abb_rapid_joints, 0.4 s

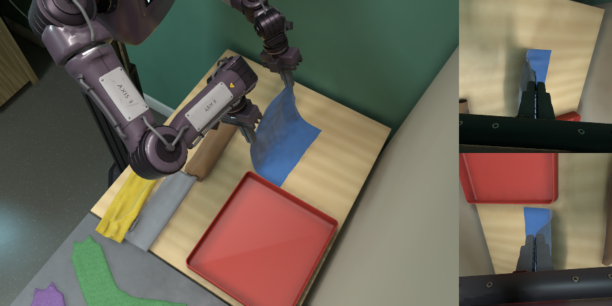R joints 54 26 -92 105 -76 -62 82, 402 -58 974, 44 -7 -90, -89 14 -44, 2. L joints -16 18 -12 116 -23 -68 -55, 437 168 980, 44 -7 -89, 88 -14 45, 2. Torso joints 937. Base. Camera 561 -633 1957, -17 45 -88, 92 40 2
T_ROB_R: MoveAbsJ [54.1,25.6,-92.1,104.9,-75.8,-62.0,82.0], vmax, fine, tool0;
T_ROB_R: g_MoveTo 2.3;
T_ROB_L: MoveAbsJ [-15.6,18.2,-11.8,115.7,-23.4,-67.7,-55.0], vmax, fine, tool0;
T_ROB_L: g_MoveTo 1.9;
Set_torso [937.3];
Set_base [0.0,0.0,0.0];

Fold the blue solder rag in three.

T_ROB_R: MoveAbsJ [52.2,25.3,-92.8,104.9,-74.9,-61.6,82.2], vmax, fine, tool0;
T_ROB_R: g_MoveTo 0.0;
T_ROB_L: MoveAbsJ [-19.3,17.7,-11.1,116.7,-22.1,-68.3,-57.0], vmax, fine, tool0;
T_ROB_L: g_MoveTo 0.3;
Set_torso [938.9];
Set_base [0.0,0.2,0.0];
